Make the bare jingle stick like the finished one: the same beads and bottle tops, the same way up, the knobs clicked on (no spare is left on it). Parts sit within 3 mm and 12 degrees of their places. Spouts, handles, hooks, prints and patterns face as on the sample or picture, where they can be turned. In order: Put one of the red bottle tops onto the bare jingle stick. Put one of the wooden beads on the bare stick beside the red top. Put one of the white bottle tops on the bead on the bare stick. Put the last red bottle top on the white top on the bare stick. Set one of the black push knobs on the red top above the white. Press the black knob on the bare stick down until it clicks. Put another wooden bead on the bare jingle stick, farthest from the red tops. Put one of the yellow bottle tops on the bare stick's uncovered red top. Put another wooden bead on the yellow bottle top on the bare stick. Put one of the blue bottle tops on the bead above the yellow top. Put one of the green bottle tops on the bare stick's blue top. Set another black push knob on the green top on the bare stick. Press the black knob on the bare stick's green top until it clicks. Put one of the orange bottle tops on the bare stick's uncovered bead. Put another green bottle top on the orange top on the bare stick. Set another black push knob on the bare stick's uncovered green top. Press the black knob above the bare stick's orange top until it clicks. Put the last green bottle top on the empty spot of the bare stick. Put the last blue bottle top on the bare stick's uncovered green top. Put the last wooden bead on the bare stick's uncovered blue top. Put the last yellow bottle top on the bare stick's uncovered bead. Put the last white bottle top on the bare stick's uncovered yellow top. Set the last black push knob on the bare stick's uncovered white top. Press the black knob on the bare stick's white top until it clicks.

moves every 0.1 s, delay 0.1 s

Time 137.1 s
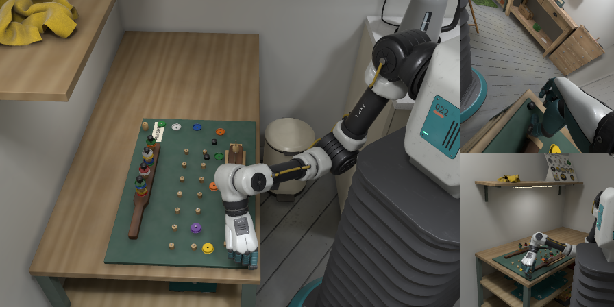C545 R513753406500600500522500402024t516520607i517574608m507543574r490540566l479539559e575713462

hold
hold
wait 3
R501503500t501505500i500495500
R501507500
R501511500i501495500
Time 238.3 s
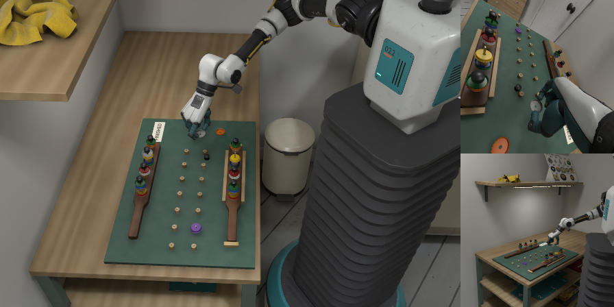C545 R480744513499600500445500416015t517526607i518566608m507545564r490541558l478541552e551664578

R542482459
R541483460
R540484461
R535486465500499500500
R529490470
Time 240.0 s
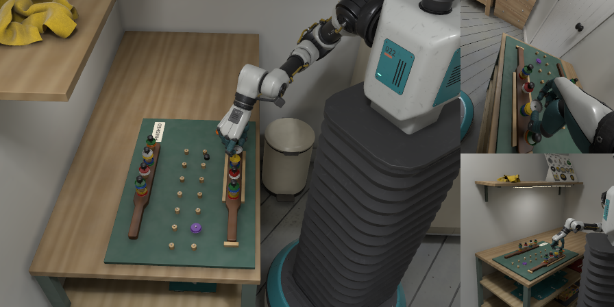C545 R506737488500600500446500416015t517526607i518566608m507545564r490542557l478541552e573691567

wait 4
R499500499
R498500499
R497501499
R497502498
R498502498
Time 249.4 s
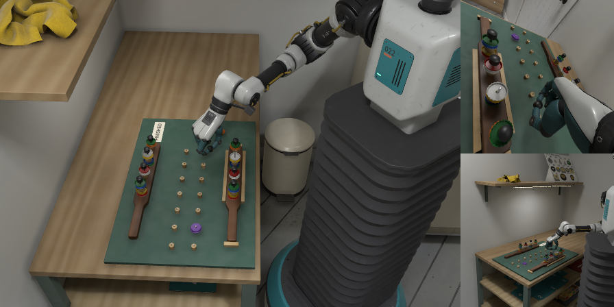C545 R488745498500600500430500429005t518533606i518561608m506544565r490541557l479541552e567691565

R538476478
R534481480
R526487484r500501499l500501499
R517491488
R509495492
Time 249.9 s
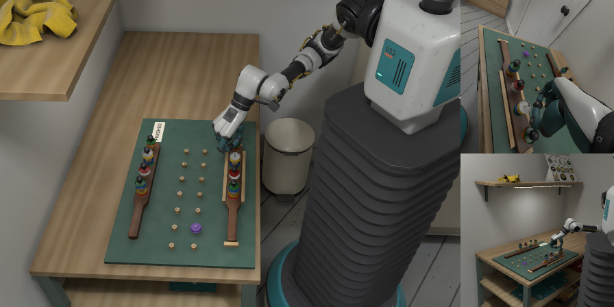C545 R502736490500600500429500429005t518533606i518561608m506545563r490542556l478542551e577696561

R504497496
hold
hold
hold
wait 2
R500500497
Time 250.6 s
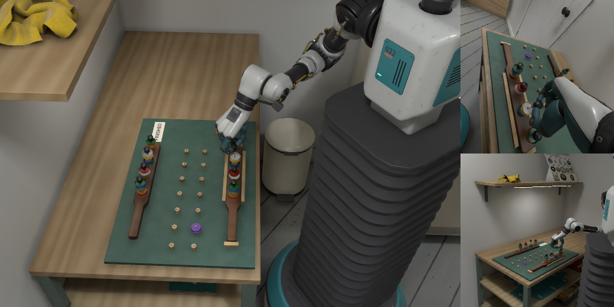C545 R503736489500600500430500429005t518533606i518561608m506545563r490542556l478542551e578697561

hold
hold
hold
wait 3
R502502499
R505505499
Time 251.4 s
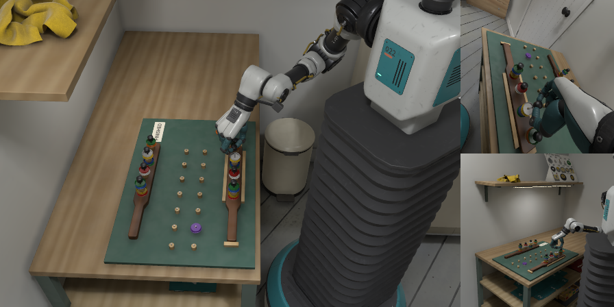C545 R504736489500600500430500429005t518533606i518561608m506545563r490542556l478542551e578698560

R505506499
R503506498
R499505498
R497505498
R497505499t500505498i502491495r500501500
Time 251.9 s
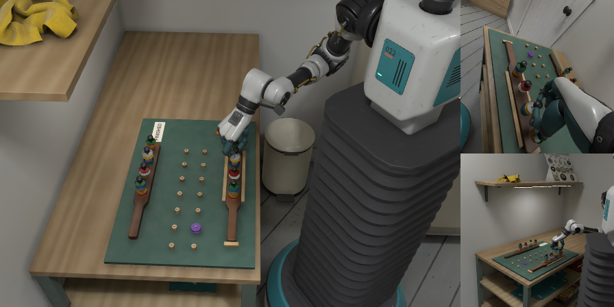C545 R504739489500600500430500429005t518533606i518561608m506545563r490542556l478542551e581700558

R499505499
hold
hold
hold
Rt500504499i501493497
Rt500501500i500498499
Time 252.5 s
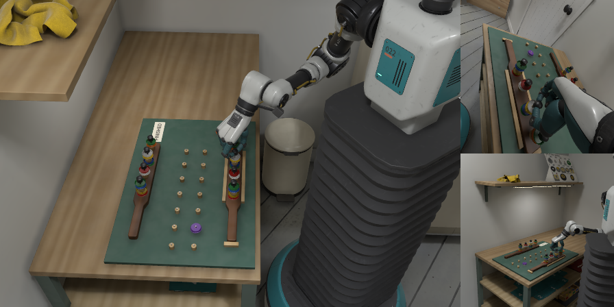C545 R504741489500600500430500429005t518532606i518560608m506545563r490543556l478542551e582700557

Rt500499500i500501500
Rt500497500i500503500
Rt500496501i500503500
Rt500497501
Rt500500499i500502500m500499504r500499502l500499501
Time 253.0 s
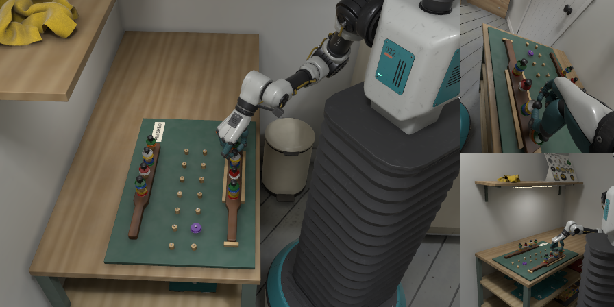C545 R504741489500600500430500429011t518528607i518564608m506545563r490543556l478542551e582700557

R500498498m500499507r500500504l501498505
R500497498m500499507r500499504l500498504
R500492498i499500500m500500506r500498506l501498504
R500488498t499500501m500500504l501498503
R501487498r500499504l501499503
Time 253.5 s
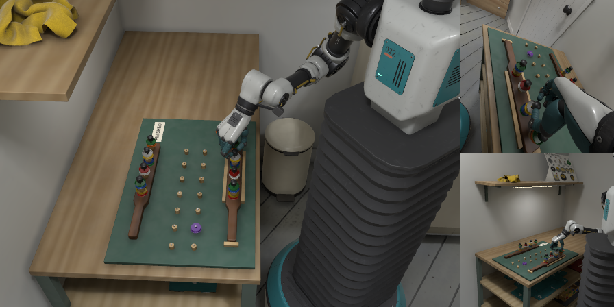C545 R504739489500600500430500429010t518529606i517565608m506543573r490541563l479539556e580699558

R501490499m500500502
Rr500500502l500500501
Rl500500501
R500499498
Rl500501501
hold
Rt501505500i501495500
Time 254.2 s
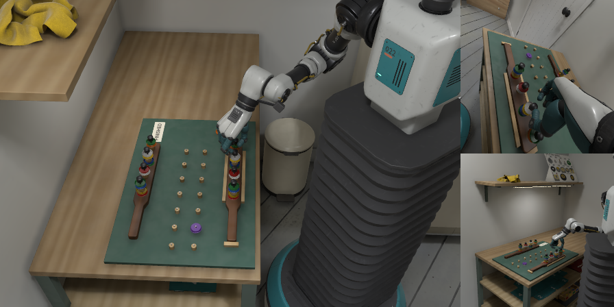C545 R504736489500600500430500429010t517529607i517565608m506543574r490540566l479539559e579698560

R499500498
Ri500495500
R500501498i501495500
R500502499i501495500
R500504499t500502500i501494500
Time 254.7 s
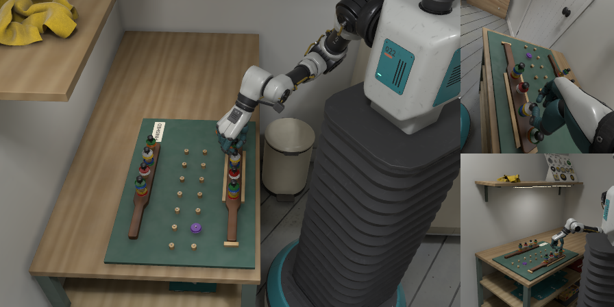C545 R504737489500600500430500429001t518534607i519557608m506543574r490540566l479539559e579698559

R500506498t499503500i500495500
R500508498i500495499
R501510499t500501498i500498498
R500513499t501503498i500497498m500500498r500500499l500500499
R500514500501500499500r500500498l500500498
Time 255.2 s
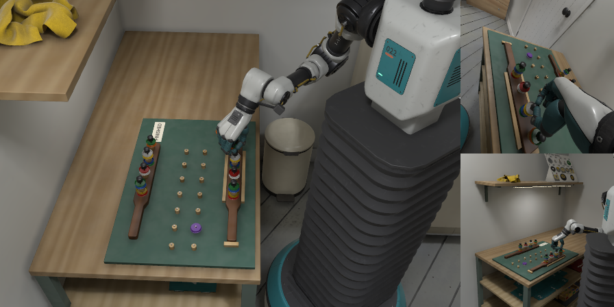C545 R504739488499600500430499429000t516535605i519553606m506543574r490540566l478539559e581700557

Rm500500497r500500497
Ri500498501
hold
hold
R500506499t501500502i500500502
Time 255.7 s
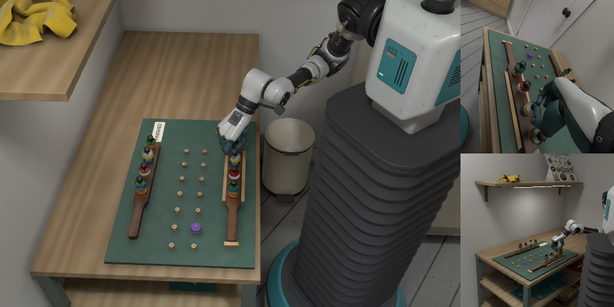C545 R504739489499600499430499429000t516536604i519553605m506543571r490540563l478539557e581700557

R499499498t500492506i498511506m500500501r500500501l501500501
R499493498t497482508i496523508m500500502r500500502l501500502
R497488498501500499500t498478508i496527507m500500502l500500502
R487481497t498486502i497519502m500500502r500500502
R475478495t499492500i499509500
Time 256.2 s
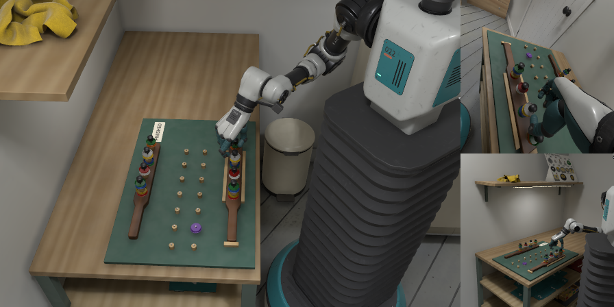C545 R502735488501600501430501429031t514515613i515579613m506543573r490540565l478539559e576698559

R461476493t500497500
R454477492
R454479492t501499500
R461483493
R473487495
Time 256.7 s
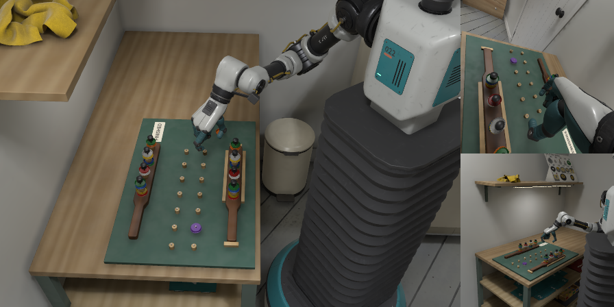C545 R483726485501600501430501429037t515511612i515582613m506543574r490540566l478539560e557697554

R483490496500500500500
R493495497
R497497498
R500499499
hold
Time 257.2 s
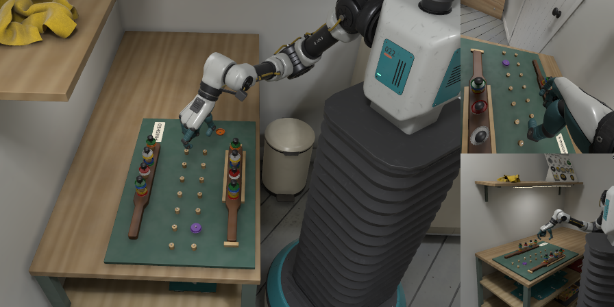C545 R478723485501600501430501429037t515511612i515582613m506543574r490540566l478539560e553698551

hold
hold
hold
R501498500
hold
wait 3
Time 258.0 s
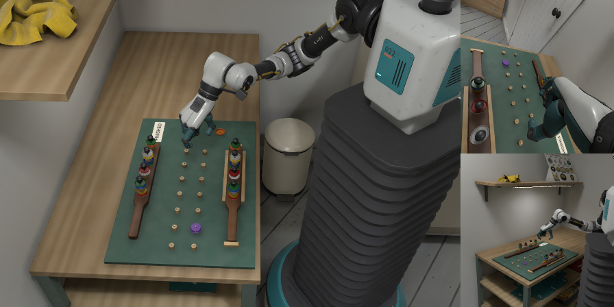C545 R479723485501600501430501429037t515511612i515582613m506543574r490540566l478539560e553697552

hold
hold
hold
hold
hold
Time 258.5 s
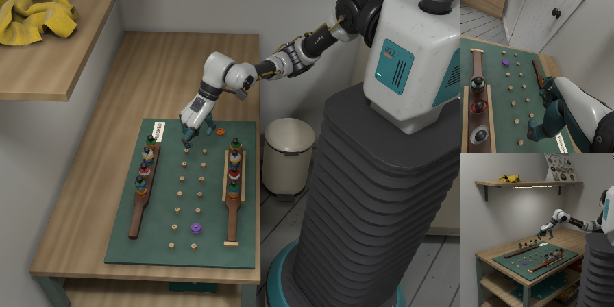C545 R479723485501600501430501429037t515511612i515582613m506543574r490540566l478539560e553697552

hold
hold
hold
hold
hold
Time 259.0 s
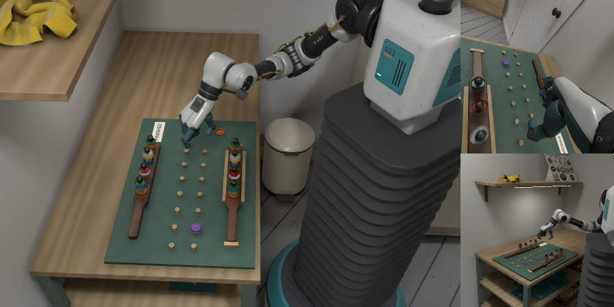C545 R479723485501600501430501429037t515511612i515582613m506543574r490540566l478539560e553697552

done
